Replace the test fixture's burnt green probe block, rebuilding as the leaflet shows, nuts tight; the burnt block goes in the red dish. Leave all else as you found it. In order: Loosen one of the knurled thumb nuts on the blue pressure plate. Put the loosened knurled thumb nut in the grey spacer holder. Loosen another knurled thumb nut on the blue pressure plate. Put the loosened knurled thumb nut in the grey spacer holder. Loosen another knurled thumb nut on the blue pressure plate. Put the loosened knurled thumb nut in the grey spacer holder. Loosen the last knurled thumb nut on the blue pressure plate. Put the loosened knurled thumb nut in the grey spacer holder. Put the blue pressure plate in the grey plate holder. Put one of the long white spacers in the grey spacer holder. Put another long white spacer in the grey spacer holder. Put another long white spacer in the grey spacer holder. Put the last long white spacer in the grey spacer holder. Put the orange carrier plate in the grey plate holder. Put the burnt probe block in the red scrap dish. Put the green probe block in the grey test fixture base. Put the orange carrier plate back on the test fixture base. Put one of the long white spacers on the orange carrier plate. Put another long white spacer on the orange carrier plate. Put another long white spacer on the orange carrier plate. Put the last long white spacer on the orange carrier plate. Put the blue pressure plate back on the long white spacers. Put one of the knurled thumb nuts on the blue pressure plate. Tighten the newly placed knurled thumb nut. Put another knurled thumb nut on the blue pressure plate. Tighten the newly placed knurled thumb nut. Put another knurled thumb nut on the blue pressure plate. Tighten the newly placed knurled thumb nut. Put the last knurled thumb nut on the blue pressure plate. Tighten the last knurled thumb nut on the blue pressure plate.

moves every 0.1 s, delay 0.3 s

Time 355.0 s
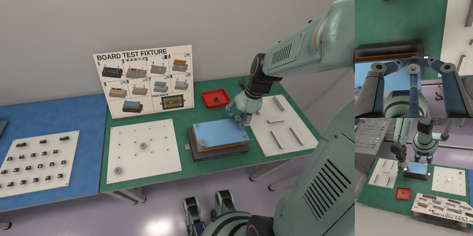C556 R562633336500600500597500476036t500474646i522513646m477513646e550513271 E490556

R500499500500444501500m500500501
R500500500500443500500
R500500500500443500500
R500500500500443500500
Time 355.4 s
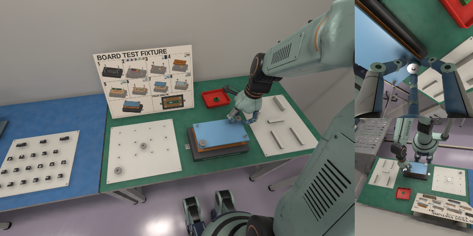C556 R562633336500600500581500558036t500474646i522513647m477513646e550513271 E490556

R500500500500443500500
R500500500500443501500
R500500500499442501500
R500500500500444500500
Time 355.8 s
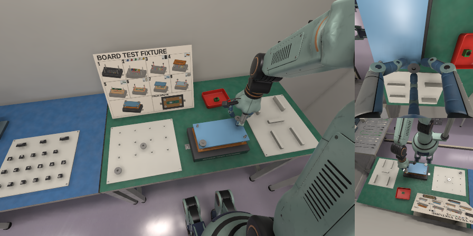C556 R562633336500600500509500600036t500474646i522513647m477513647e550513271 E490556

R500499500500444500500
R500499500500444500500
R500500500500443500500
R500500500500443500500
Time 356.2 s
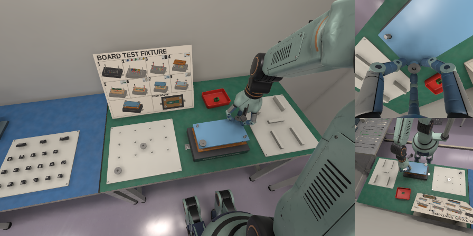C556 R562633336500600500430500572036t500474646i522513647m477513647e550513271 E490556

R500500500500443501500
R500500500500443501500
R500500500500443500500
R500500500500444500500
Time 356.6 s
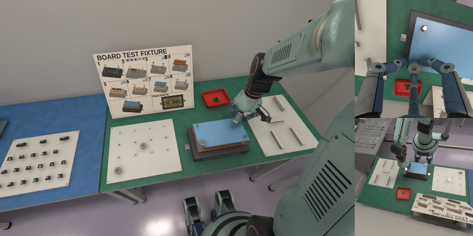C556 R562633336500600500400500504036t500474646i522513647m477513647e550513271 E490556

R500499500500446500500
R500500500500467500500
R500500500500489500500
hold
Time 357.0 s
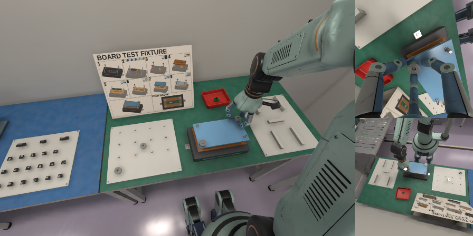C556 R562633336500600500439500421036t500474646i522513647m477513647e550513271 E490556

hold
Rt500504500i495497500m505497500
hold
Rt500504501i495497500m505497500
Rt500504500i496497499m505497499
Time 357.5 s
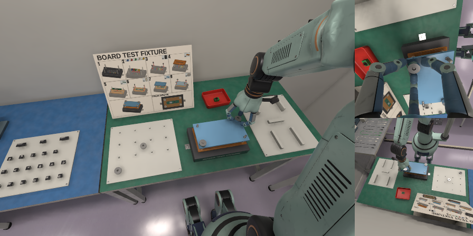C556 R562633336500600500447500415034t500475646i521513647m478513647e550513271 E490556

Rt500505500i497498500
Rt500503499i496497498m505497498
Rt500510495i486492492m514492492
Rt500516491i478487486m523487486
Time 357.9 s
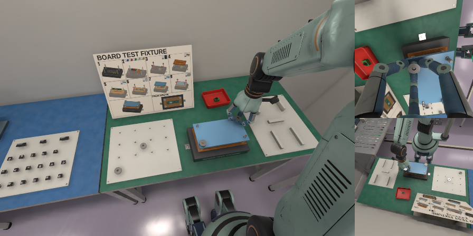C556 R562633336500600500447500415024t500480647i517510647m482510647e550513271 E490556

R500500500500504500500t500513493i481489489m520489488
R500499500500525500500i482490490m519489489
R500499500500547500500t500513494i481490489m520488488
R500499501500557499500i480491489
R500499501500559499500t500515492i477490486m522486486
R500499501501558500500t500517491i474489484m524485484
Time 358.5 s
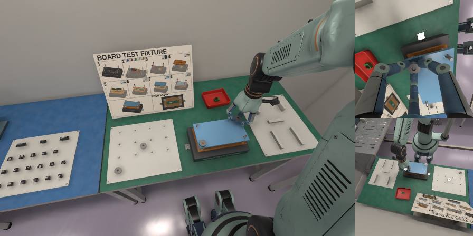C556 R562633336500600500426500432021t500482646i516508646m484510646e550513271 E490556

R500499501501559500500t500518490i473489483m525484483
R500499501500560499500
R500499501499559499500m524484483
R501499501500559500500
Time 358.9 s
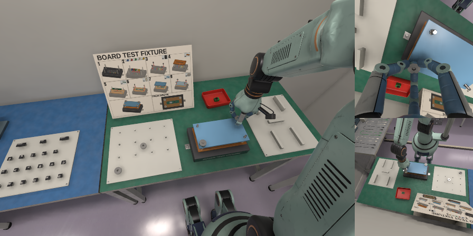C556 R561633336500600500401500514020t500482645i516507646m485510646e550513271 E490556

R501499501500560500500
R501499501500560499500
R501499501500559499500i472490483m524483483
R501499500500559499500
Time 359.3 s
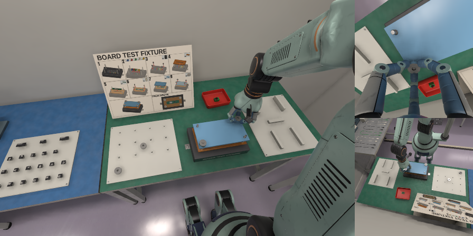C556 R561633336500600500449500586020t500482645i516507646m485510646e550514271 E490556

R501499500500560500500
R501499500500559500500
R501499500500560499500
R501499500500560499500i472491483
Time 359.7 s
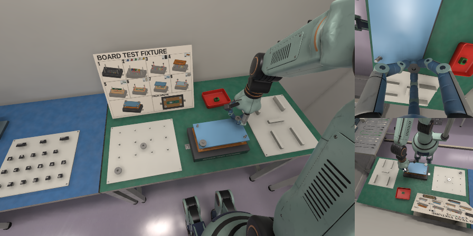C556 R561633336500600499535500594020t500482645i516507646m484509646e550514271 E490556

R501499500500559499500
R501499500500560499500
R501499499500560500500
R500499499500560500500
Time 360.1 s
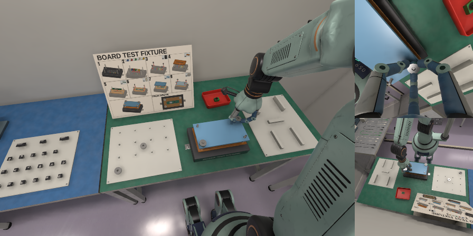C556 R561633336500600500591500541020t500481645i516507646m484509646e550514271 E490556

R500499499500560499500
R500499499500559499500
R500499500500555500500
R500499500500534500500
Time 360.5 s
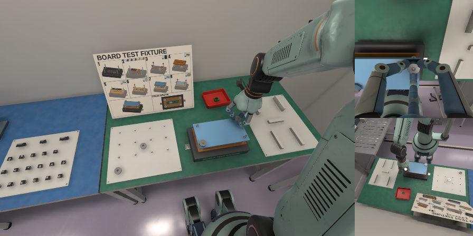C556 R561633336500600500589500454020t500481645i515508646m483508646e550514271 E490556

R500499500500512500500
Rt500516492i476492486m523486485
Rt500512495i480495490m519489489
hold
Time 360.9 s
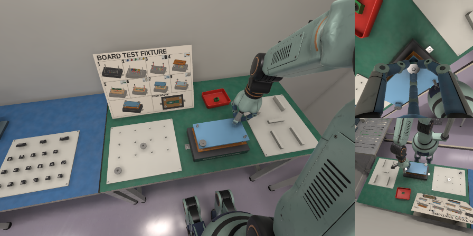C556 R562633336500600500535500406020t500482645i515508646m483508646e550514271 E490556

hold
hold
R499499500
hold
